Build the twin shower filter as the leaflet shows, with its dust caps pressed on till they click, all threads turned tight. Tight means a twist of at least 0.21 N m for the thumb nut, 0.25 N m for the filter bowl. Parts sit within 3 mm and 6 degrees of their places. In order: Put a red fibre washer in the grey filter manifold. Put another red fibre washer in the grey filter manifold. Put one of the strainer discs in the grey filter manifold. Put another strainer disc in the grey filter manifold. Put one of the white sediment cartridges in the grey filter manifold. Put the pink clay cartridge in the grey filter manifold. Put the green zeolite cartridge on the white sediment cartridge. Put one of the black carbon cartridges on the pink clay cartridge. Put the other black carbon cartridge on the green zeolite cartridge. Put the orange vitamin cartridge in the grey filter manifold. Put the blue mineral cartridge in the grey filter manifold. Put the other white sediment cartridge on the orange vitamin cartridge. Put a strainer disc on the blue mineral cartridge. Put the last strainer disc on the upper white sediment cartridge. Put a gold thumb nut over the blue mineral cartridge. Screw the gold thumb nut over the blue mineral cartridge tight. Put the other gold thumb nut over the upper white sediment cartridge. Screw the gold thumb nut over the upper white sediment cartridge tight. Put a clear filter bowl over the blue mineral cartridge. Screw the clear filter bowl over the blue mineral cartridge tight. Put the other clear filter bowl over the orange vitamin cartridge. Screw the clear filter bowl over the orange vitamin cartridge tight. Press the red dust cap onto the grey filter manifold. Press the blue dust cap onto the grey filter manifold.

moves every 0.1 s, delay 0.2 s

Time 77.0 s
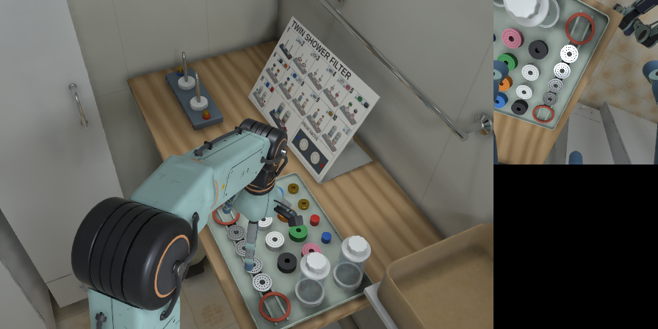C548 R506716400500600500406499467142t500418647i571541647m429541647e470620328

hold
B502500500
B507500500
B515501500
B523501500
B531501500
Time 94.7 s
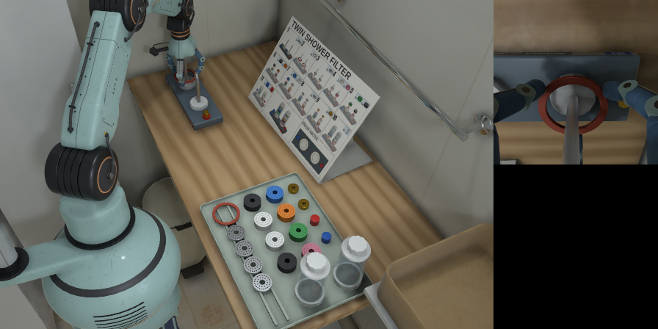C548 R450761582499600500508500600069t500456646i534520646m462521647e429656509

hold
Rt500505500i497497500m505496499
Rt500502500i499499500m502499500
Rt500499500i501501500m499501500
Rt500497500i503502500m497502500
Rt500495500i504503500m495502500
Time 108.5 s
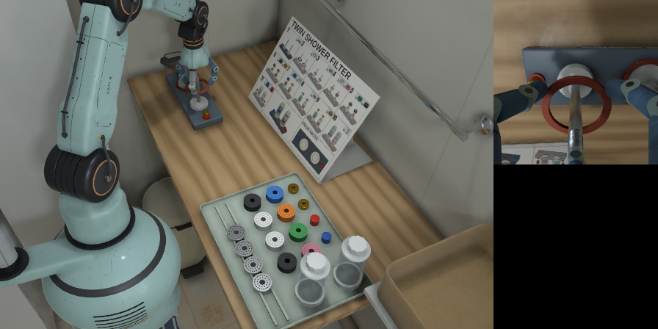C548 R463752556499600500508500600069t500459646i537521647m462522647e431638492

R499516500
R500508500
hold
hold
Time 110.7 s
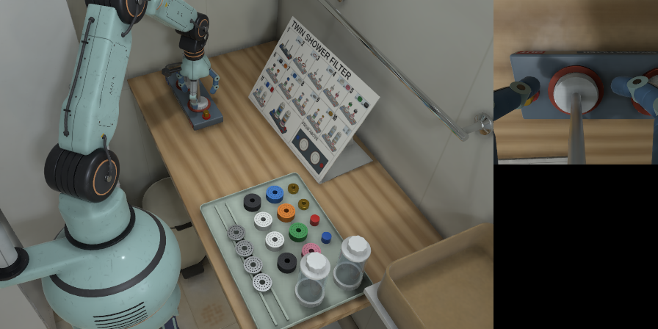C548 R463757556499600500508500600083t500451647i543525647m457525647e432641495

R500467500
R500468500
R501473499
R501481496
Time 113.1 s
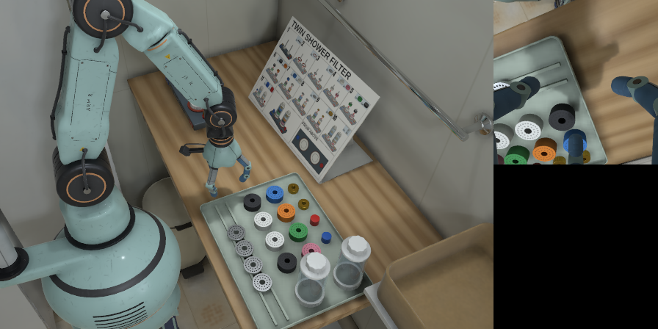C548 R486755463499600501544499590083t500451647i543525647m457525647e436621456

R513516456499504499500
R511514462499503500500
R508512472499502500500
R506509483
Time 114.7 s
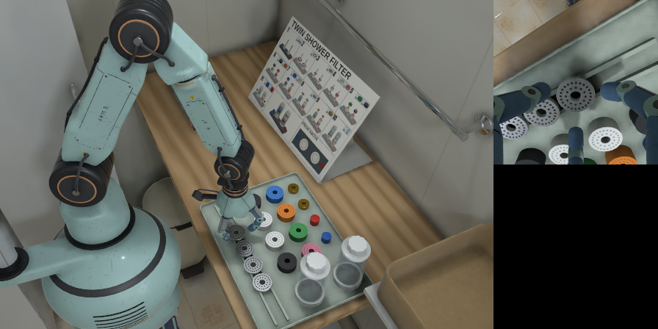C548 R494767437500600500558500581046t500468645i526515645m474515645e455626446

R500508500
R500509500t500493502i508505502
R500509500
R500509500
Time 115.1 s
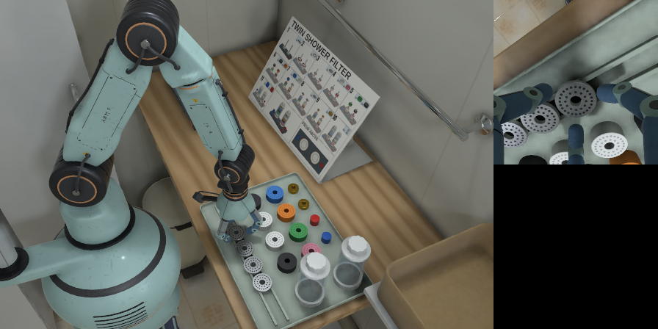C548 R494769437500600500560500580055t500463646i531518646m470518646e458628446

R500505500m499500500
hold
hold
R500500500
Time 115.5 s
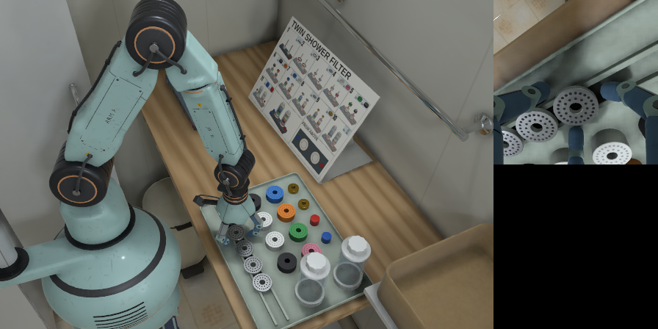C548 R494772437500600500560500580060t500462647i533519646m468519647e461630446

Rt500505500i496498500m505497500
hold
Rt500505500i496498500
Rt500505500i496497500m505497500
Rt500505500i496497500m505497500
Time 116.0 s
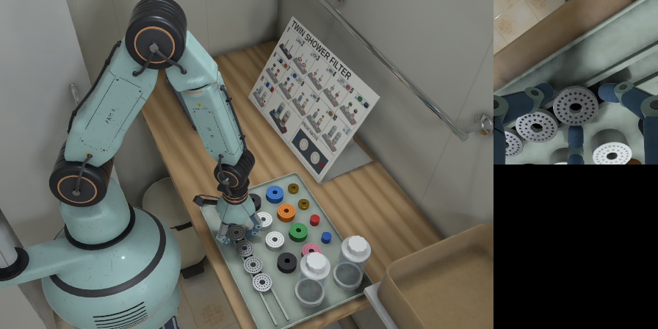C548 R494772437500600500560500580051t500466647i529517646m472516647e461630446

Rt500505500
Rt500501500i499500500m501499500
Rt500505498i494497498m506496497
Rt500509497i488494496m512493495
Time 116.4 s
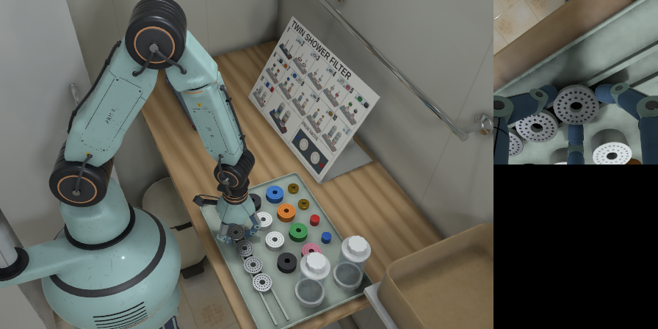C548 R494772437500600500560500580045t500470647i527516647m474515647e461630446

Rt500512495i485491494m515491493
Rt500511496m514492494
hold
Rm513492495
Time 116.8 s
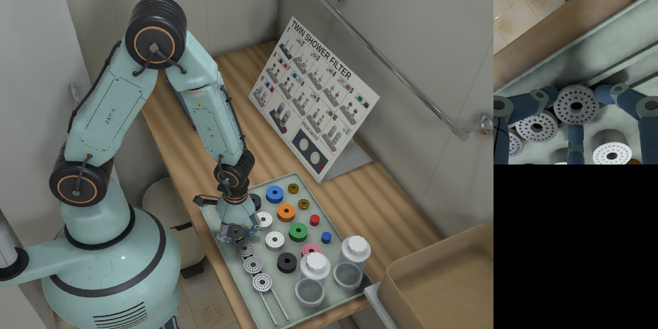C548 R494772437500600500560500580042t500471646i526515646m476514646e461630446

hold
hold
R500494500
R499488502
R497488511
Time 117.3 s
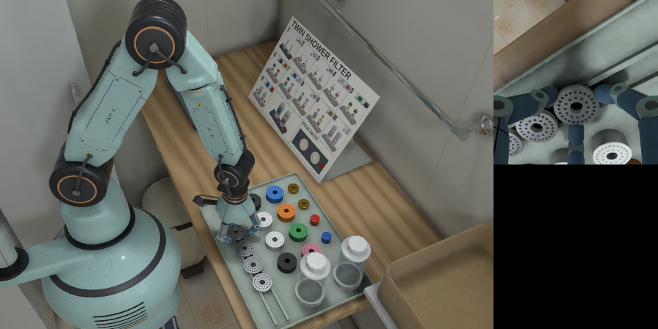C548 R494772437500600500560500580042t500471646i526515646m476514646e461630446

R494490523
R490489535500498500500
R487486545500496500500
R485484549500496500500
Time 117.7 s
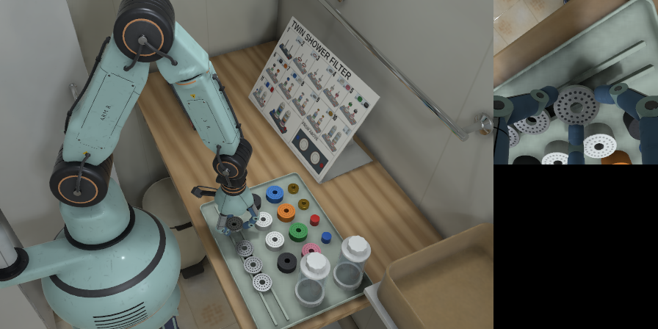C548 R493768442500600500560500580042t500471646i526515646m476515646e455627449

R484484549501495500500
R485483549501494501500
R486481550501494501500
R485480549501494500500
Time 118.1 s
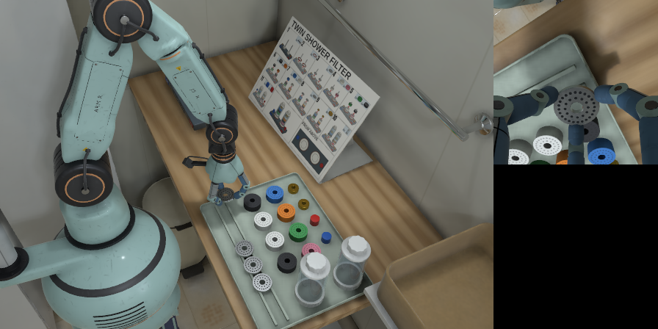C548 R486761462501600499554500584042t500471646i526515646m476514646e443623457

R485479548501494500500
R485478548501494501500
R485477548501494501500
R485476548501493501500
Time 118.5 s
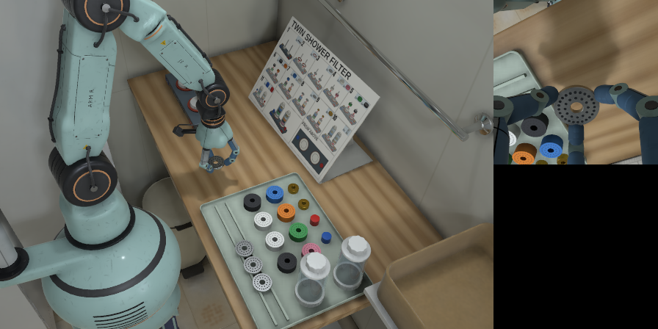C548 R479753483501600499547500588042t500471646i526515646m476514646e431621461

R485476547501493501500
R486476547501493501500
R486476547501493500500
R485477547500493500500
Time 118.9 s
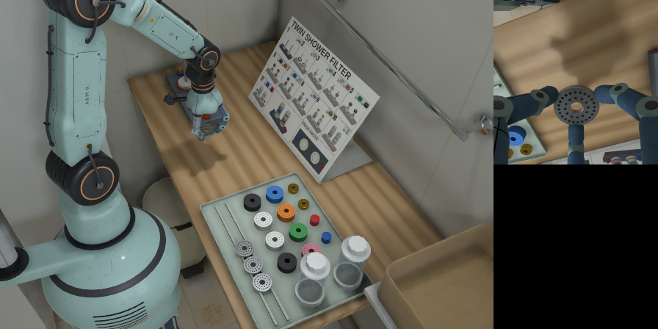C548 R472743503500600500538500593042t500471646i526515646m476514646e425620462

R485478547500493501500
R486480549501493501500
R486483549501493501500
R486487550501494500500
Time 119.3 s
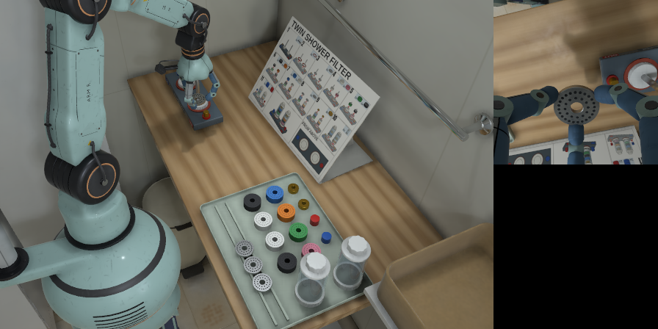C548 R466732524500600499528501596042t500471646i526515646m476514646e423622466

R487491551501494500500
R488496551501494501500
R488501553501495501500
R489506553501495500500i485493494m512491495
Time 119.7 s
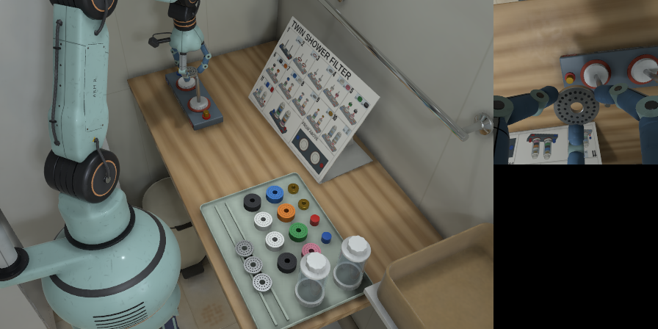C548 R459726546500600499518501598042t500471646i526515646m476514646e424626476

R489510551501495500500
R490513546501496500500
R493514538
R496511526501499500500
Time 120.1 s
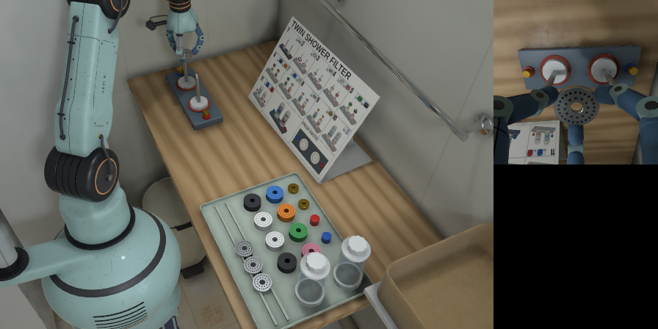C548 R454728569499600499510501599042t500471646i526515646m475514646e426637492

R497509516
R499505507i487491495m513493495
hold
hold
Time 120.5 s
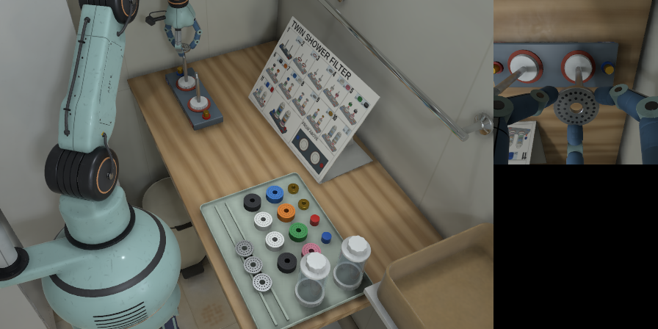C548 R451733581499600500508500600042t500471646i525516646m475514646e427646502

hold
R500500500
R500503500
R500508500
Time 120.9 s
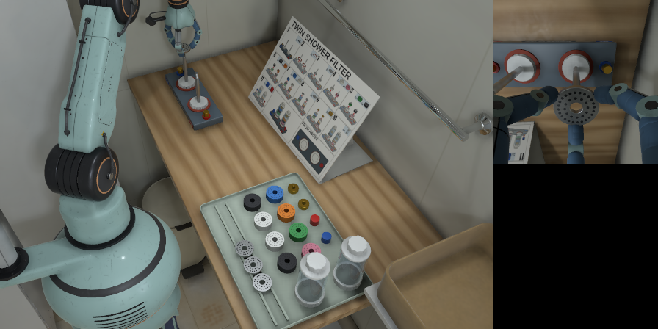C548 R451734581499600500508500600042t500471646i526515646m475514646e427646502

R500512500
R500514501
R499517501
R499523500
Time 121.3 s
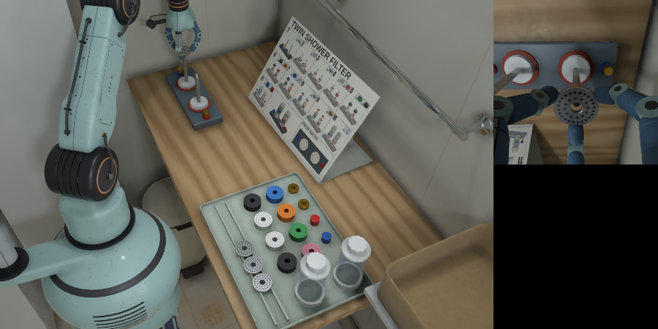C548 R451737581499600500508500600042t500471646i526515646m475514646e427647502

R500528499
R500529500
R499528500
R499528500
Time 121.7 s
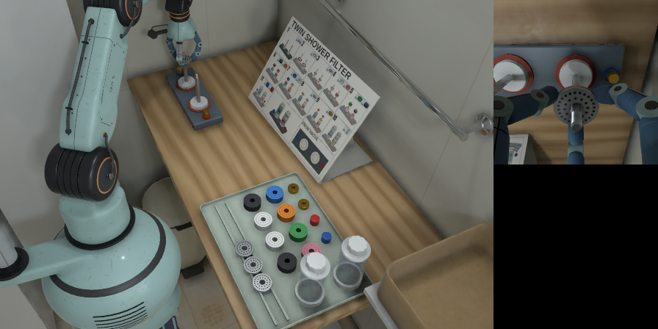C548 R451748582499600500508500600042t500471646i526515646m475514646e428651506

R500524500
R500518500
R499511500
hold
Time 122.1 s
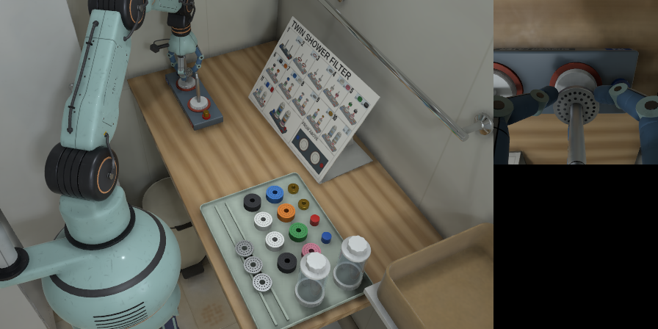C548 R451759582499600500508500600042t500471646i526515646m475514646e429655509

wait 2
Rt500505499i493496498m507496498
Rt500499500i500500501m501500500
Rt500498500i502501500m498501500
R500500500t500496500i504502500m497502500
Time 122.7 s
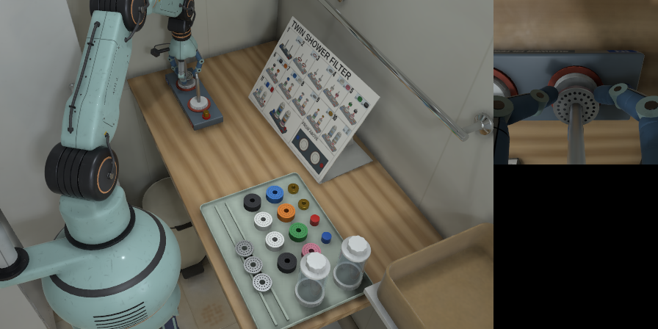C548 R451761582499600500508500600042t500471646i526515646m475514646e429656509

Rt500495500i505503500m495503500
Rt500495500m495503500
hold
hold
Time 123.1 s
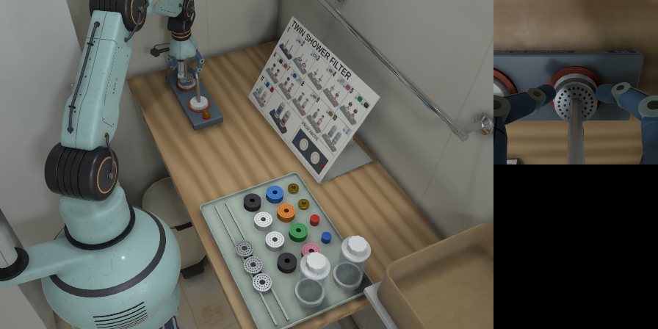C548 R451761582499600500508500600050t500467647i529517646m472516647e429656509

hold
hold
R500491500t500498500i501501500m499500500
R500481500
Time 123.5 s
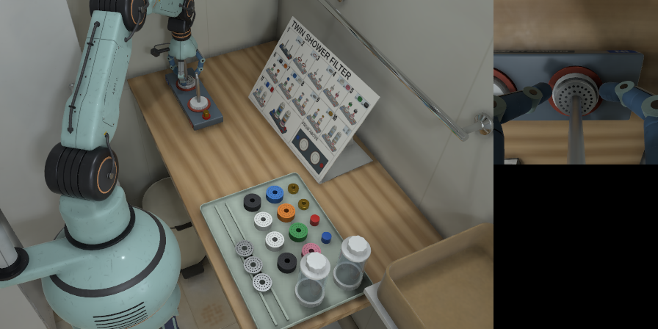C548 R451761582499600500508500600057t500464646i531518647m468519647e429656509

R500473500
R500469500499500500500
R500466500i501500500
R500465499
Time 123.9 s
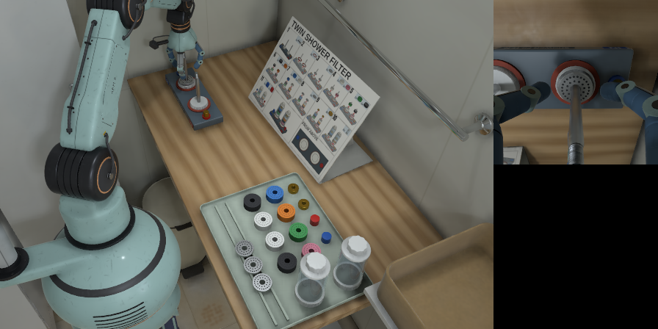C548 R451750582499600500508500600059t500462646i532519647m467519647e428651506

R501465497
R502465492
R505469477500501500500
R508472463500502500500
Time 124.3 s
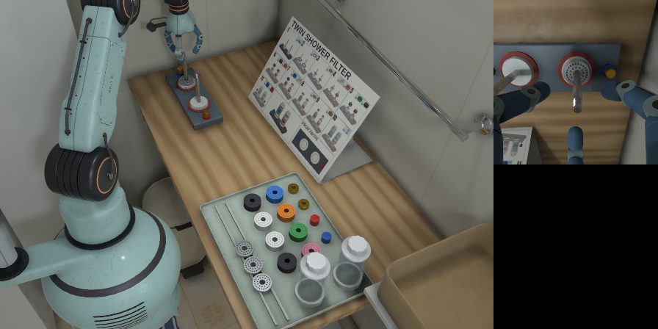C548 R451737581499600500508500600060t500462646i533519647m467519647e427647503

R511479452500503500500
R512489448499504500500
R513497446499505500500
R514502446499505500500
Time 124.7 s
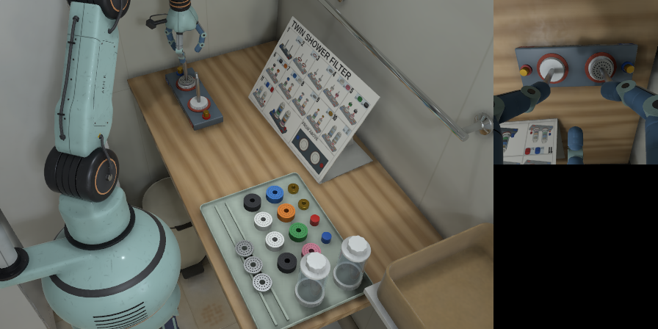C548 R455726564500600501512500599060t500462646i533519647m467519647e426635490

R515507447499505500500
R515511448499504500500
R516514450499505500500
R516516450499506500500
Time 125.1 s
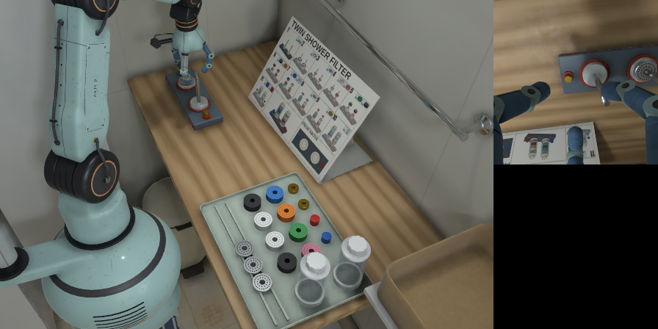C548 R462728541499600500519500598060t500462646i533519647m467519647e424626475

R517518450499505500500
R517518450499505500500
R517518451500506499500
R517518451500506499500
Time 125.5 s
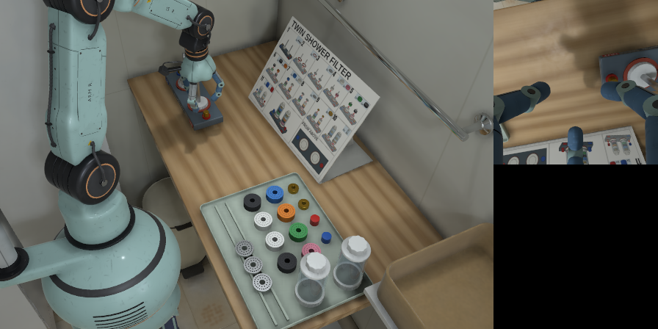C548 R469735519499600500526500596060t500462646i533519647m467519647e424622466

R516518451499505500500
R516517451499505500500
R517517450499506499500
R516516450499506499500
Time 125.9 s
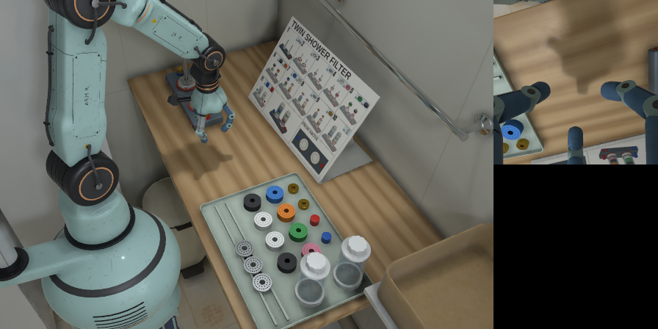C548 R477743497499600501535500594060t500462646i533519647m467519647e426620461

R516516449499505500500
R516516449499505500500
R517516449499505499500
R516515449499505499500
